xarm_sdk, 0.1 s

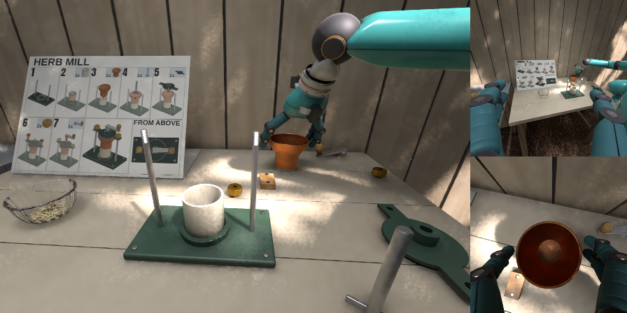R 567 -371 72, 48 -10 -87, -23 -97 -1, 110, tips 0 -64 146, 12 63 146, -12 63 147. L 247 440 376, 68 -72 -11, -73 -69 0, 126, tips 0 75 145, 12 -74 147, -12 -74 147. Base. Head -26 23. Camera 191 -41 234, 83 -41 -39, -44 -90 0
right.set_servo_cartesian([566.8, -370.7, 72.5, -179.1, -29.6, -13.6])
right.set_gripper_position(740)
right.move_thumb(0.0, -63.8, 145.7)
right.move_index(11.5, 63.0, 146.4)
right.move_middle(-11.5, 63.0, 146.9)
left.set_servo_cartesian([247.4, 439.7, 375.7, -177.7, -84.0, -48.9])
left.set_gripper_position(850)
left.move_thumb(0.0, 75.1, 145.4)
left.move_index(11.5, -74.1, 146.5)
left.move_middle(-11.5, -74.1, 146.5)
base.move(0.0, 0.0, 0.0)
head.move(-26.2, 22.8)

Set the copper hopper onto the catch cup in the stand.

right.set_servo_cartesian([567.1, -370.6, 69.6, -179.1, -29.7, -13.6])
right.set_gripper_position(736)
right.move_thumb(0.0, -63.3, 145.5)
right.move_index(11.5, 63.5, 146.9)
right.move_middle(-11.5, 62.6, 146.8)
base.move(-0.2, 0.1, 0.0)
head.move(-26.1, 22.8)
